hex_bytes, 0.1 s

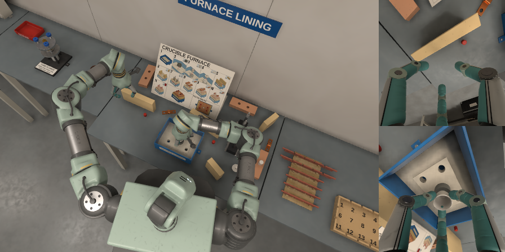R 17 1091 480, -4 99 11, -100 -3 -8, 31, tips 0 -21 147, 21 12 147, -21 12 146. L -270 1012 694, 0 100 0, 91 0 -43, 60, tips 0 38 146, 33 -19 146, -33 -19 146. Base. Camera 1953, 5 89 45, 100 -6 0

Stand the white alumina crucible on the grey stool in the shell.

7E780780680E852802E3C800800800800800800800800800800800800800800800945800800800800800800800800800800800800
